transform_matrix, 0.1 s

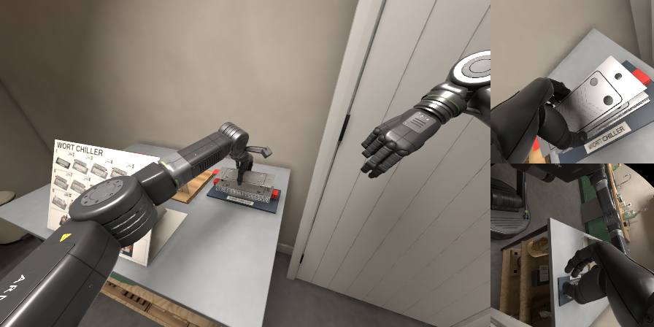R 536 -302 262, 28 19 -94, -56 83 0, 15, tips 15 32 124, 24 62 125, 6 61 125, -10 40 66, -21 39 60. L 731 13 93, -4 12 -99, -93 35 8, 59, tips 15 -9 124, 21 -83 125, 4 -82 125, -12 -85 121, -28 -87 109. Base. Head 1 18. Camera 209 -1 478, 85 1 -52, 1 -100 0
right matrix: -0.778 -0.561 0.283 0.536 -0.526 0.828 0.194 -0.302 -0.343 0.002 -0.939 0.262; gripper: 0.015; thumb: 0.015 0.032 0.124; index: 0.024 0.062 0.125; middle: 0.006 0.061 0.125; ring: -0.010 0.040 0.066; little: -0.021 0.039 0.060
left matrix: -0.356 -0.934 -0.038 0.731 -0.929 0.350 0.120 0.013 -0.099 0.078 -0.992 0.093; gripper: 0.059; thumb: 0.015 -0.009 0.124; index: 0.021 -0.083 0.125; middle: 0.004 -0.082 0.125; ring: -0.012 -0.085 0.121; little: -0.028 -0.087 0.109
base: 0.000 0.000 0.000
head: 0.011 0.320

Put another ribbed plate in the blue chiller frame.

right matrix: -0.778 -0.560 0.283 0.536 -0.526 0.828 0.194 -0.302 -0.343 0.002 -0.939 0.262; little: -0.021 0.040 0.060
left matrix: -0.357 -0.933 -0.048 0.731 -0.927 0.348 0.139 0.013 -0.113 0.094 -0.989 0.092; gripper: 0.044; thumb: 0.014 -0.013 0.125; index: 0.021 -0.081 0.125; middle: 0.004 -0.083 0.125; ring: -0.012 -0.083 0.121; little: -0.028 -0.086 0.109
